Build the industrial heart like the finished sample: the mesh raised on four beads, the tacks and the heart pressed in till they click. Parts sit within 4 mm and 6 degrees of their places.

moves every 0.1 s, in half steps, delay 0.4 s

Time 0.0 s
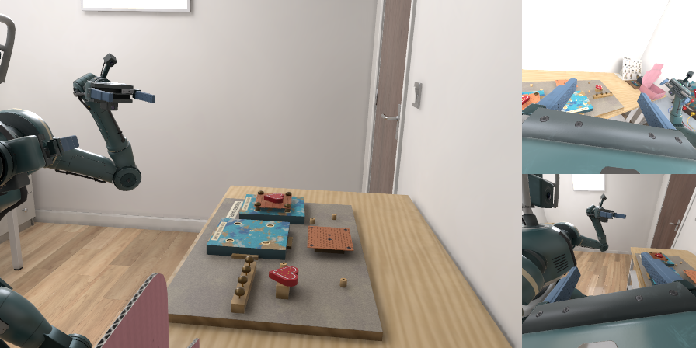C514 R412535434500507600597476502110e378599383 L424522530575506434435492425110e397588593

hold
R500496500 L500496500
R500484500e500484500 L500484500e500484500
R500470500e498470500 L500470500e498470500
R500458500e500458500 L500458500e500458500
R500448500e505450497 L500448500e506446501
R500450500e505452497 L500450500e506448501
R500460500e500462500 L500462500e500462500
R500460500e500462500 L500462500e500462500
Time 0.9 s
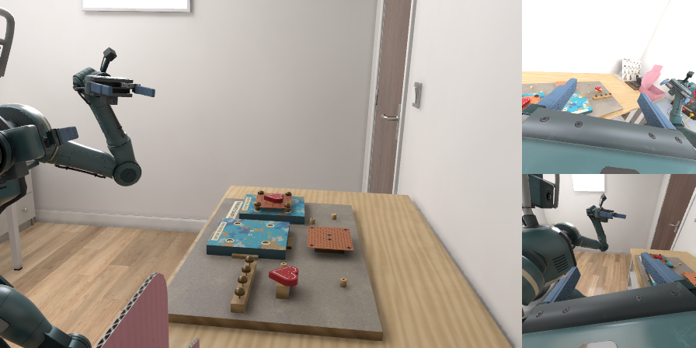C514 R412531434500507600597476502110e378595383 L424517530575506434435492425110e398584593

R500464500e498464501 L500462500e498464500
R500460500e500460502 L500460500e500460500
R500460500e500460500 L500460500e500460500
R500462500e498462500 L500462500e500462500
R500464500e498464501 L500464500e498464500
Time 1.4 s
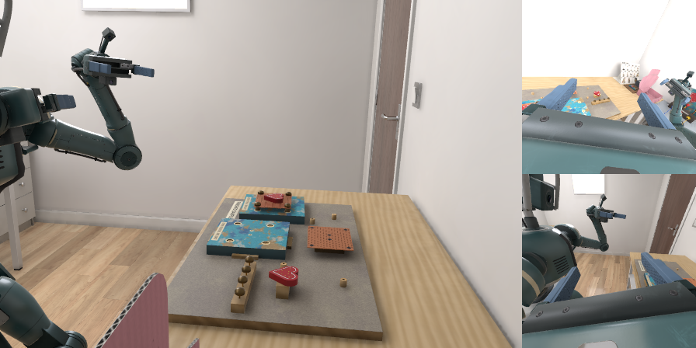C514 R412518434500507600597476501110e379583382 L424504530575507434435492425110e398571593

R500472500e495470505 L500472500e492474498
R500486500e495484505 L500484500e494488499
hold
L500500500
hold
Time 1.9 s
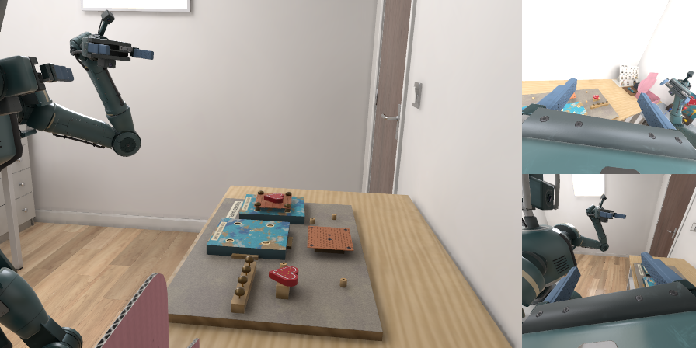C514 R412507434500507600597476501110e378572382 L424494530575507434435492425110e398560593

hold
L500500500
B505501497
B516503489
B529504478
B542506469
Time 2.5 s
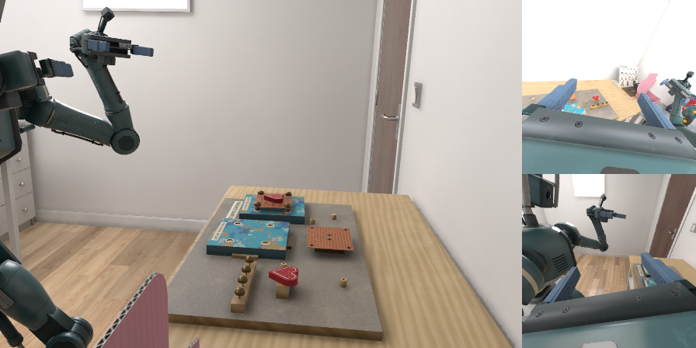C514 R412507434500507600597476502110e378570383 L424493530575506434435492425110e397559593

B552507463
B557508459
B560508456
B558508457
B553507461
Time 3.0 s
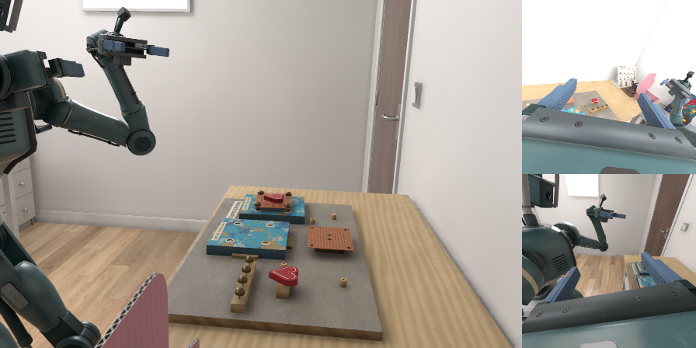C514 R419507431506507600597475496110e382570382 L437493526571506430430493429110e415559590

B544506467
B534505475
B521503485
hold
hold
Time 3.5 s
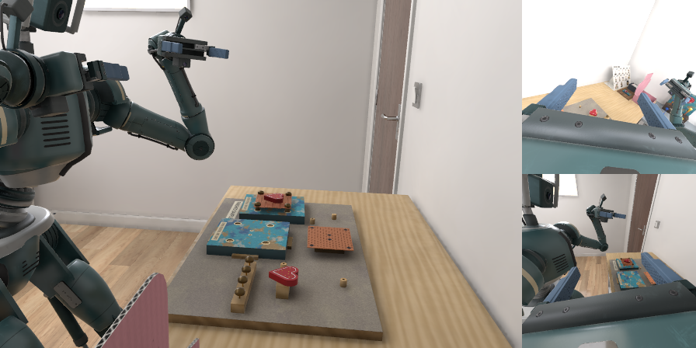C514 R441507421522507597595476480110e396570379 L474493513559507420420492441110e460559580

hold
hold
hold
hold
L504502501500500500460
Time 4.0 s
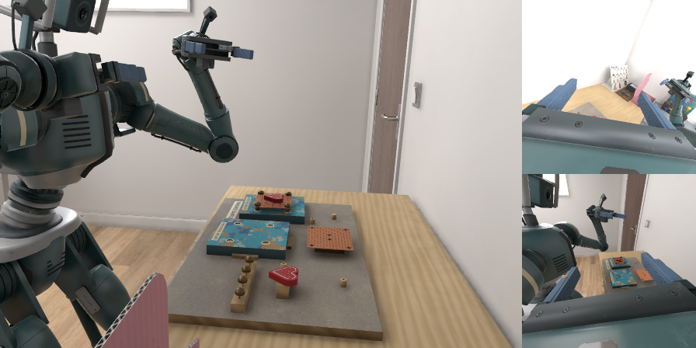C514 R446507418527507596594476476110e400570377 L484493507555506417417493445110e475559574

L527514507501496502460
L550528514504492507460
L556548524507488512460
L552566531509484515460
L551578535512480517460
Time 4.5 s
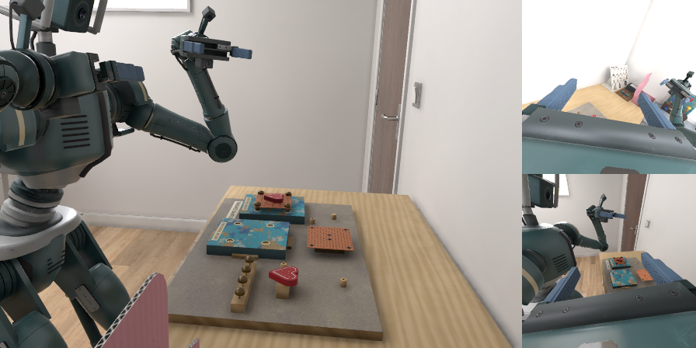C514 R446507418527507596594476476110e400570377 L484493507555506417417493445110e474559575

L551582535512478517460e461536523
L551584537514478520462e462536520
L547584536514478520500
L544584538512478517500
L546586538512478519500
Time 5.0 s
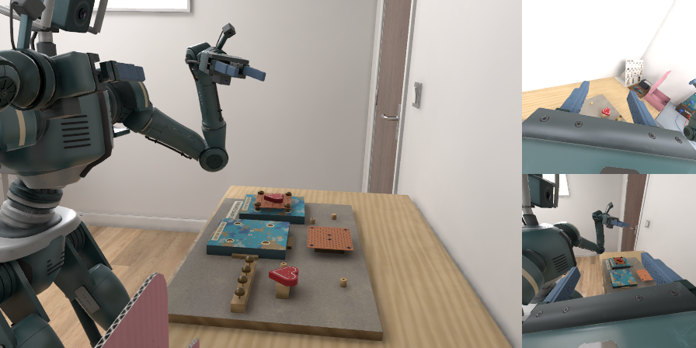C514 R446507418527507596594476476110e400570377 L498508514564519425426488434064e466568581

L548582539514478520500
L551582537514478520500
L553584538514478518500
L553584538512478517500
L554582540512478519500e492508498
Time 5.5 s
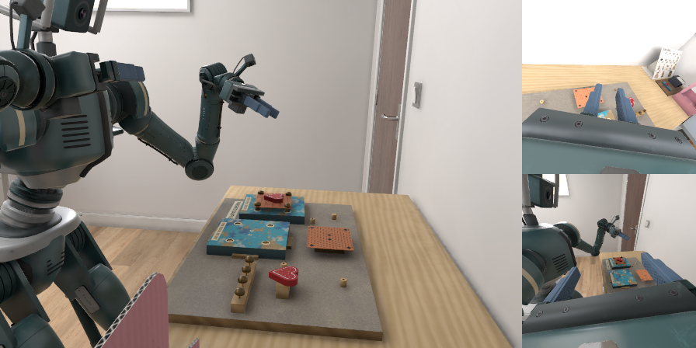C514 R446507418527507596594476476110e400570377 L512531524572539443444485419026e455576587

L554582540512478519500e499506494
L553580538512478517500e502504492
L555582538514478518500
L553580538514478520500
L550580539512478519500
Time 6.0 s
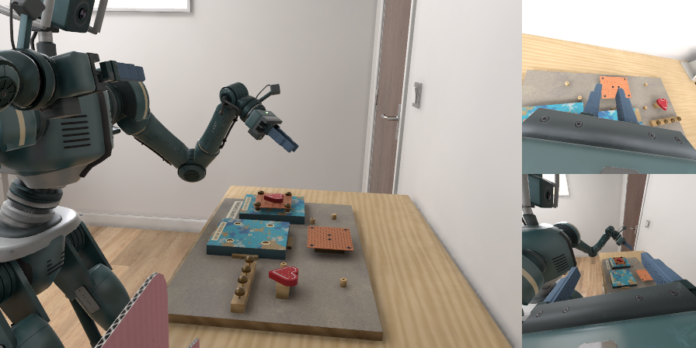C514 R446507418527507596594476476110e400570377 L527554534573559464465488407026e451579589

L547572536511482515500
L538560528509484513500
L526540519506488510500e515488499
L514524510505494505500e510484509
L508510508503496503500
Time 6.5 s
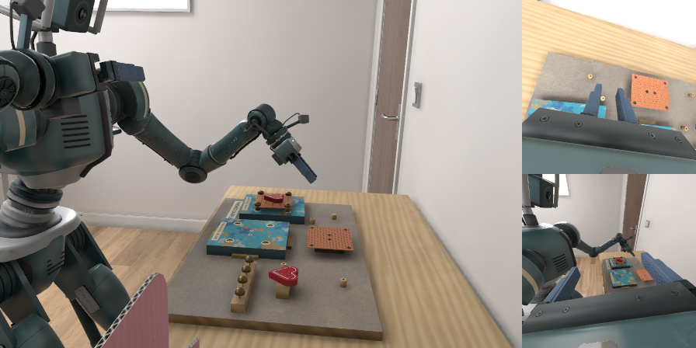C514 R446507418527507596594476476110e400570377 L542577545566574487486495401026e453579586

L505506505
hold
hold
L500500500
hold
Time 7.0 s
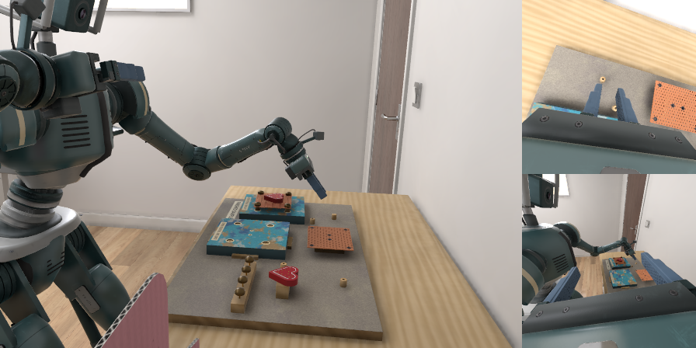C514 R446507418527507596594476476110e400570377 L548587550560580498496500400026e456576586

hold
L509514504
L517530508
L520538509502498500500
L523538508
L526536504e507496498
L526538502e509490504
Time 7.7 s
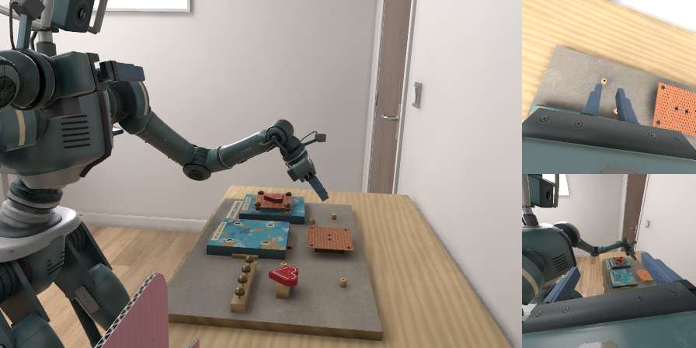C514 R446507418527507596594476476110e400570377 L550590551560580498496500400026e456576585

L524532504e508492500
L518526502
L511514498
hold
hold
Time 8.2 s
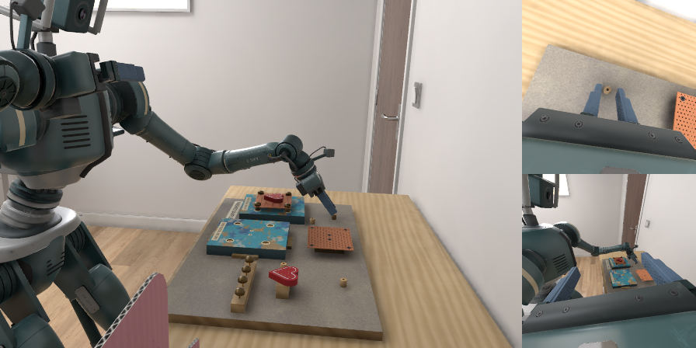C514 R446507418527507596594476476110e400570377 L557600552560580499497501400026e458576584

L500500500500500500482
L500500502
hold
hold
hold
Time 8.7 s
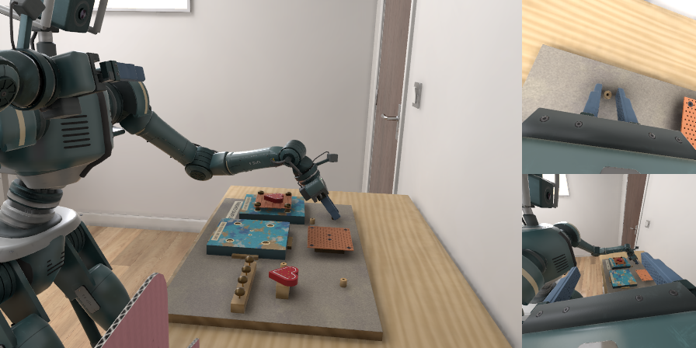C514 R446507418527507596594476476110e400570377 L559603552560580499497501400026e459576583

hold
L500476500500500500495
L499450498500502500500
L488430491500510500500
L470428480500520500500
L443450465500526500500
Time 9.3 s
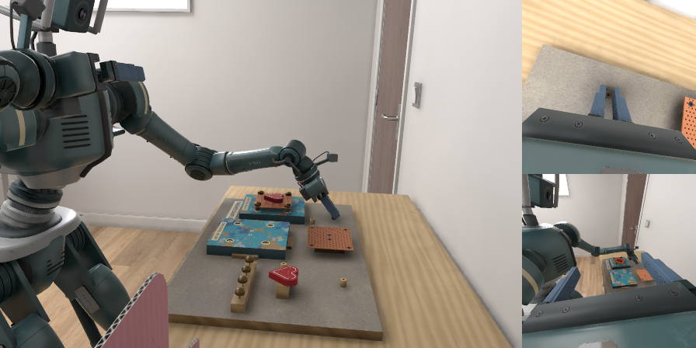C514 R446507418527507596594476476110e400570377 L559602552560580499497501400013e458575583

L417482451500526502500
L407498444500526502500
L405500444498526501500
L403502443498526501500e462516520
L405504444500526500500
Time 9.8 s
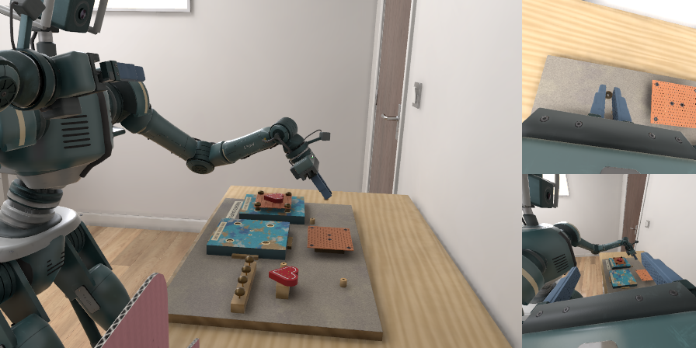C514 R446507418527507596594476476110e400570377 L549587546560580490482501402013e458572588

L407506444500526500500
L410508447500526502500
L428520458500524502500
L451530472500520502500
L475526486500512500500
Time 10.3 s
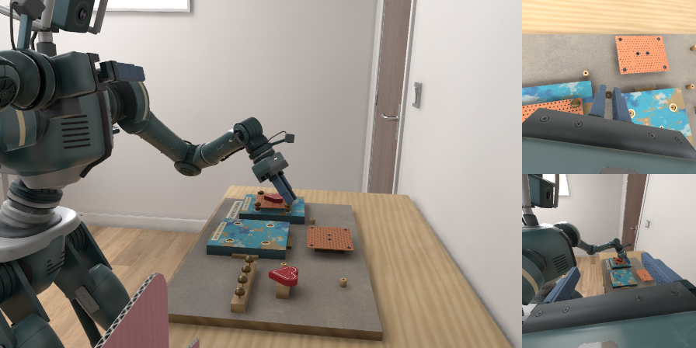C514 R446507418527507596594476476110e400570377 L523587531555580476458501409013e448576595

L491518494500506500500
L499510498
hold
hold
hold
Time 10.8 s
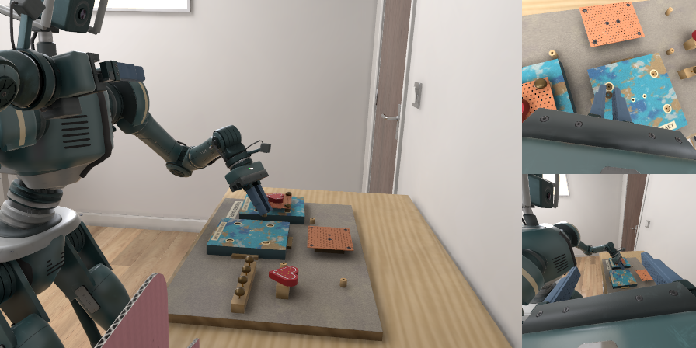C514 R446507418527507596594476476110e400570377 L509592523550580467443501418013e441578598

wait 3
L508506494
L515510489
L520512486
L517510488
L510510492
L505508497
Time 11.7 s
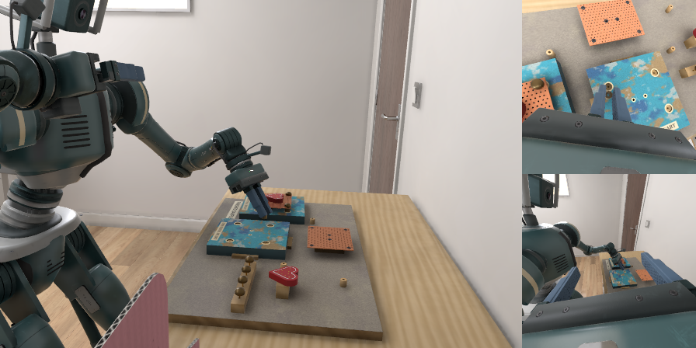C514 R446507418527507596594476476110e400570377 L509594523550580466443501418013e441578598

L502508500
L500508500
L500506500
hold
hold
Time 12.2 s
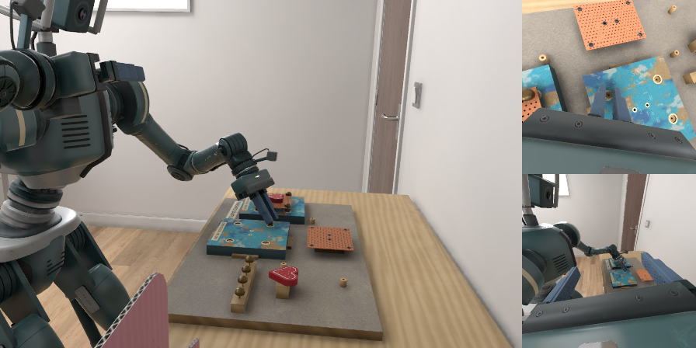C514 R446507418527507596594476476110e400570377 L513597520550580466443501418013e443580595

hold
L500500500500500500513
hold
hold
hold
hold
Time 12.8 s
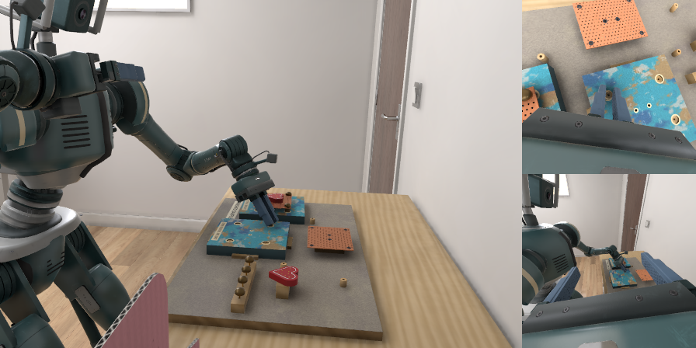C514 R446507418527507596594476476110e400570377 L513598520550580466443501418013e443580595

hold
L500476500
L503456505501496502500
L519454521503486511500
L540466539506478518500
L559482554508474518500
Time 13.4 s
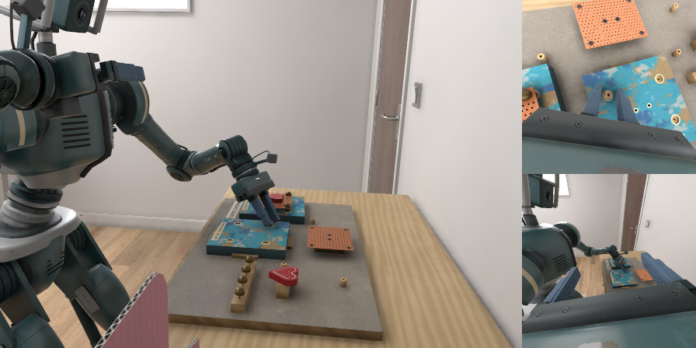C514 R446507418527507596594476476110e400570377 L513598520550580466443501418026e443580595

L571496565510472519500
L570502567510472519500e541480477
L562504558508474518500
L547506542505480514500
L536508531504486509500
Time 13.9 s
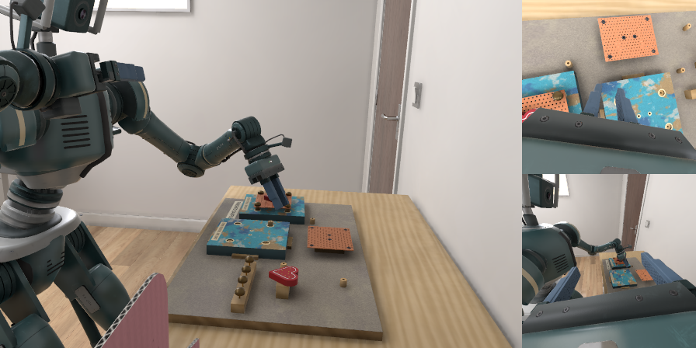C514 R446507418527507596594476476110e400570377 L521588528545586477456499410026e452575592

L522510518503492505500
L512508509501496502500
L505504503502498500500
hold
hold
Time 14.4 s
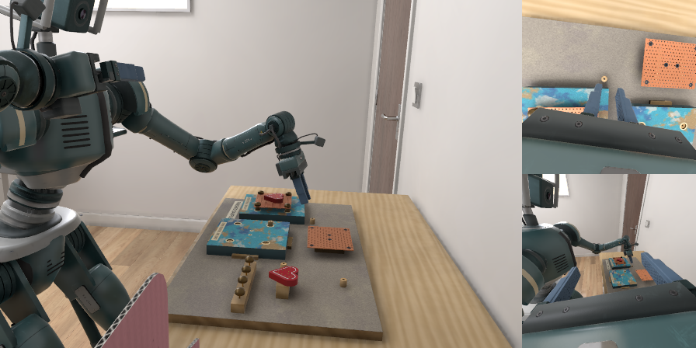C514 R446507418527507596594476476110e400570377 L536589542535593491476499403026e461570587

hold
hold
hold
L506518499
L513534497
L516542496
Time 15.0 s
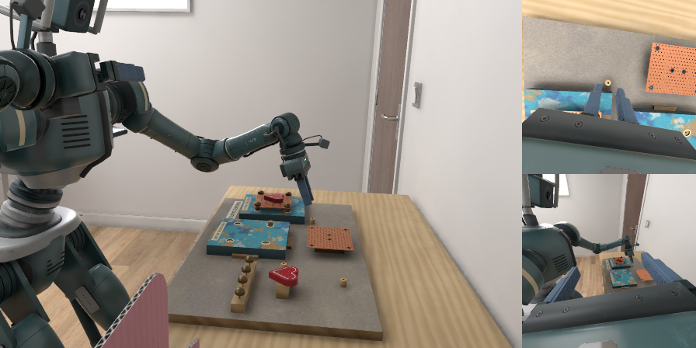C514 R446507418527507596594476476110e400570377 L538591543534594493478500403026e462570586

L515542498
L513538497
L511532497
L506518499
hold
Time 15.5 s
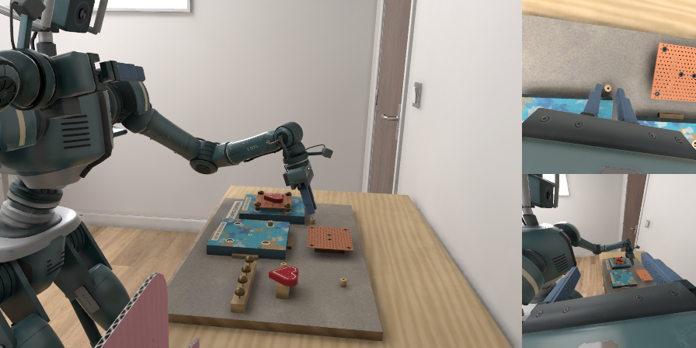C514 R446507418527507596594476476110e400570377 L541598542534594493478500403026e462571585

L500500500
L500500500500500500483
hold
hold
hold
hold
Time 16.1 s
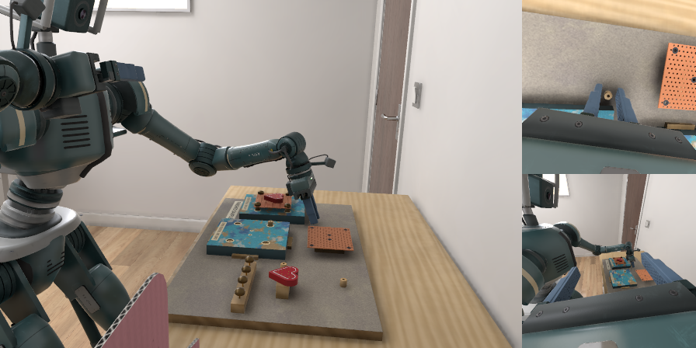C514 R446507418527507596594476476110e400570377 L543603542534594493477500403026e462572583

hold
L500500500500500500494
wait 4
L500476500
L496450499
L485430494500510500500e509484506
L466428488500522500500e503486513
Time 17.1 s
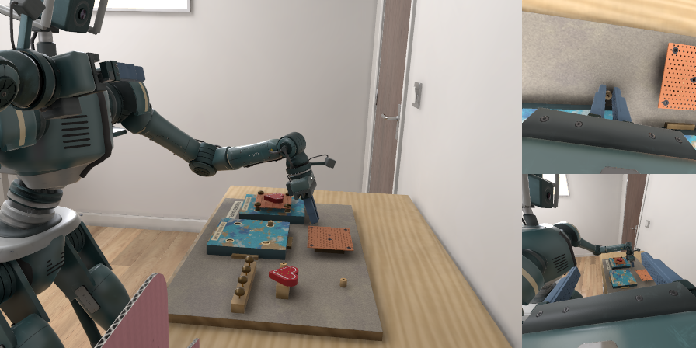C514 R446507418527507596594476476110e400570377 L543603542534594493477500403013e462572583

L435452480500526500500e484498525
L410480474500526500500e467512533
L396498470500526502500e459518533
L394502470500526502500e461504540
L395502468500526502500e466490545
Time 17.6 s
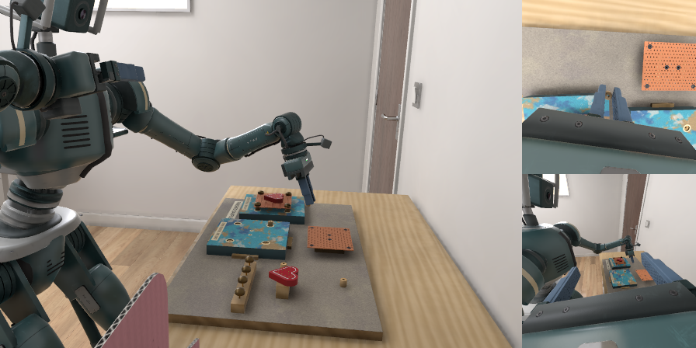C514 R446507418527507596594476476110e400570377 L537588540533594489467501405014e463569585

L395504468500526502500
L395506468500526502500
L402512472500526502500
L423524477500524502500
L450532484500520502500
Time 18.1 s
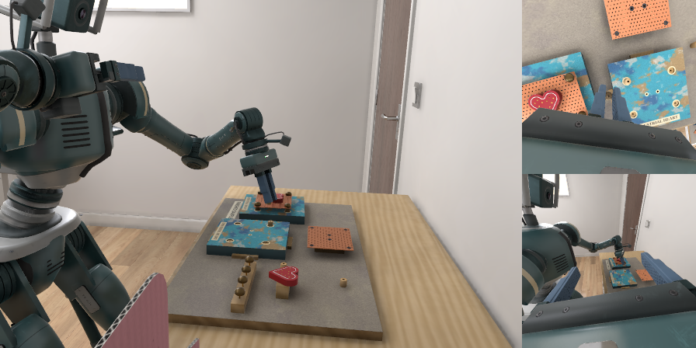C514 R446507418527507596594476476110e400570377 L509587532530594482445501416013e454570596

L475530492500512502500
L490522498500506500500
hold
L500502500
hold
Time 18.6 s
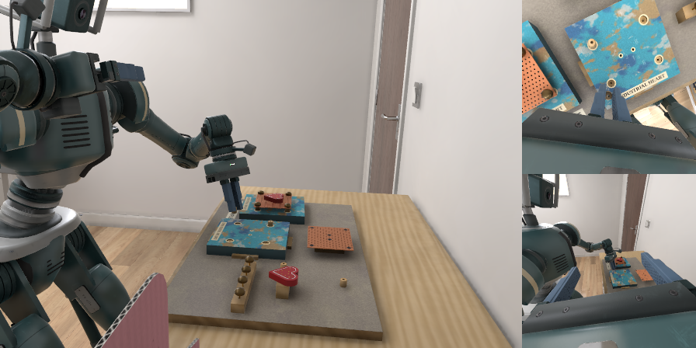C514 R446507418527507596594476476110e400570377 L489593526524594476429501430013e445571601

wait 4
L508502492
L514506483
L517508481
L516508485
L511508490
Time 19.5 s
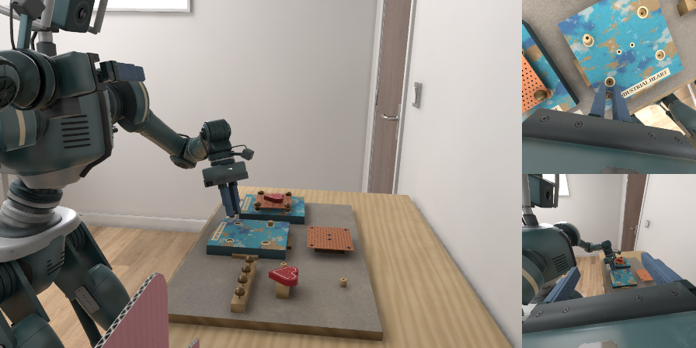C514 R446507418527507596594476476110e400570377 L488595526524594476428501431013e444572602

L505510495
L500508498
L498508500
hold
hold
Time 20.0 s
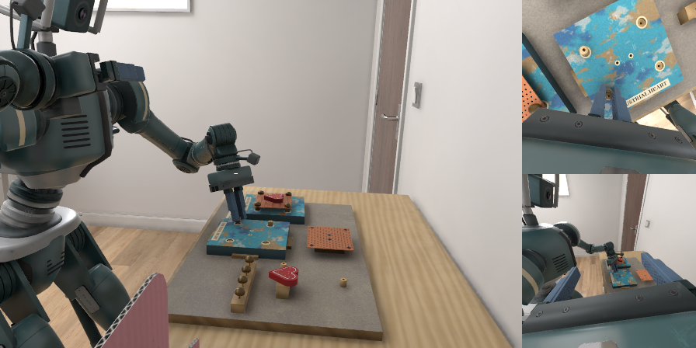C514 R446507418527507596594476476110e400570377 L492597522524594476428501431013e447574598

hold
L500500500500500500513
hold
hold
hold
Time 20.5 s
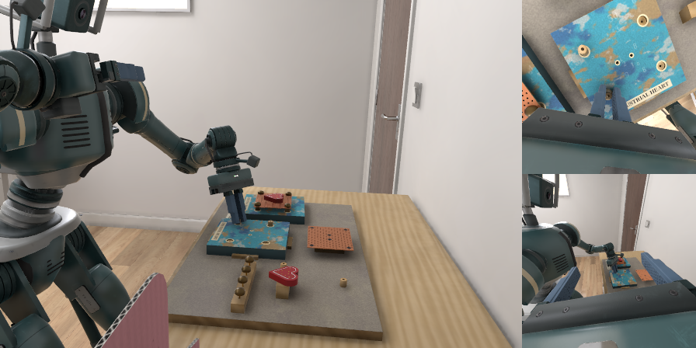C514 R446507418527507596594476476110e400570377 L492598522524594476428501431013e446575598

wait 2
L502478500
L505458497498500500500
L518454476495496497500
L536462453494494492500
L551478436492492490500
